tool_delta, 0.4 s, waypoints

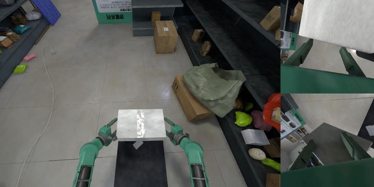R 175 755 211, -41 58 71, 1 78 -63, 85. L -166 754 207, 39 58 72, 1 78 -63, 85. Base. Head 0 58. Camera 1220, 0 85 53, 100 0 0

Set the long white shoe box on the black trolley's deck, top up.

R504651536500497501501 L491651536500504501501 E500500
